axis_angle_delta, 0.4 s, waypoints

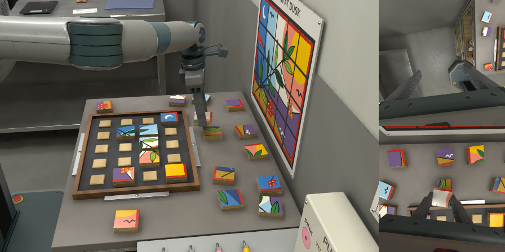R 706 -178 64, 15 -2 -99, -17 -99 -1, 53. L 527 342 312, 0 0 -100, 0 -100 0, 128. Base. Camera 568 -1169 673, 8 84 -54, 100 -10 0

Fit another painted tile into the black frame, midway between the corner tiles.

right position: -8.8 -5.8 -0.8; rotation: -0.04 0.10 0.99 9.0; gripper: 4.7
left position: 0.0 0.0 0.0
base: 0.0 0.0 0.0
